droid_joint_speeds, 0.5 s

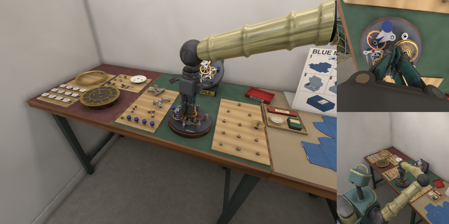R joints 130 22 59 105 -56 -71 0, 668 22 68, 0 -1 -100, 92 -40 0, 3. Torso joints 459. Base. Camera 135 14 453, 78 14 -61, 17 -99 0

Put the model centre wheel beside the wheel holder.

[0.05, 0.03, 0.04, -0.02, 0.05, -0.08, -0.03, 1.00, 0.000, 0.000, 0.000, 0.000]
